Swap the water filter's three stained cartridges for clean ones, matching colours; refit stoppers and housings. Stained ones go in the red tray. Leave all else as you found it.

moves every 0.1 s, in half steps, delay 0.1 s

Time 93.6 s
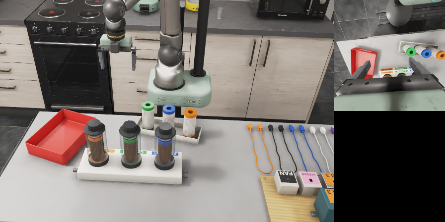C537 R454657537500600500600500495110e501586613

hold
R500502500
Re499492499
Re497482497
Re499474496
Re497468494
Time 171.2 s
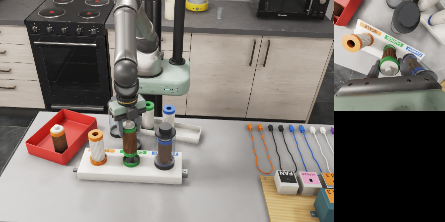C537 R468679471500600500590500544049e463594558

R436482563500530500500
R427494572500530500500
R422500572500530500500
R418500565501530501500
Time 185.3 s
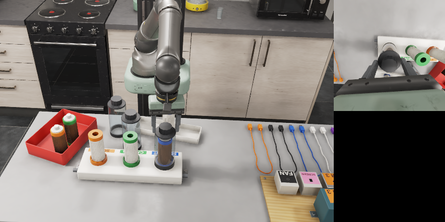C537 R501676467500600500401500489066e500600556

R500500503500500500490
R499500507
hold
hold
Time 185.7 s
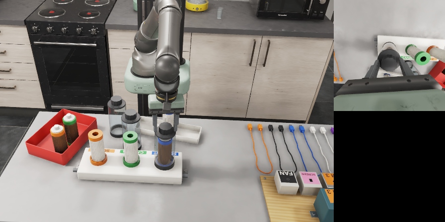C537 R501676468500600500401500489056e500599556

hold
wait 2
R500502500500500500460
R500500500500500500460
R500500500500500500460
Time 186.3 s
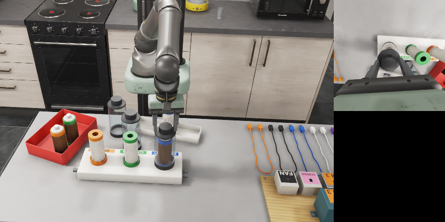C537 R501676468500600500401500489041e500599556

R499500499500500500490
R499500499500484500490
R499500499500456500490
R499498499500428500500
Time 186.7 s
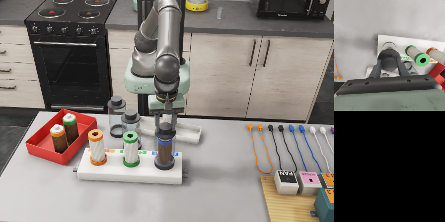C537 R501676468500600500402500480041e500599556

R499498499500406500500
R499498499500394500500
R499498499500390500500
R500498500500390500500
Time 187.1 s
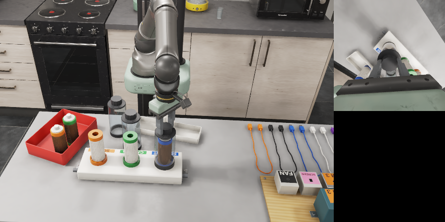C537 R501676468500600500448500414041e495598556

R500498500500392500500
R500498500500392500500
R500498500500392500500
R500498500500392500500
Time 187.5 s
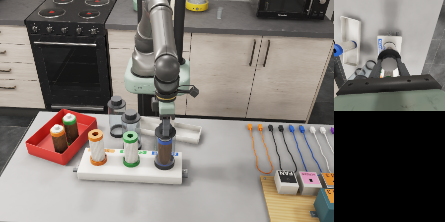C537 R501676468500600500519500402041e491597556

R500498500500392500500
R499498501500392500500
R499496501500392500500
R499496501500392500500
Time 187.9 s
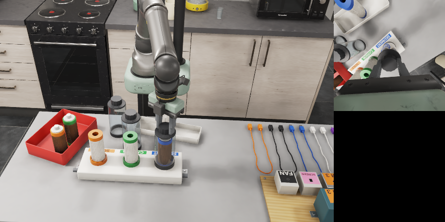C537 R501675468500600500586500448041e486597555

R499496501500392500500
R499496501500394500500
R499496501500392500500
R499496501500392500500
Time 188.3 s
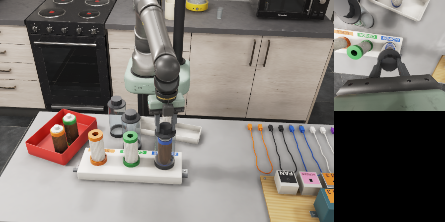C537 R501675468500600500592500539041e479598554

R499496501500394500500
R499496501500392500500
R499496501500392500500
R499496501500394500500
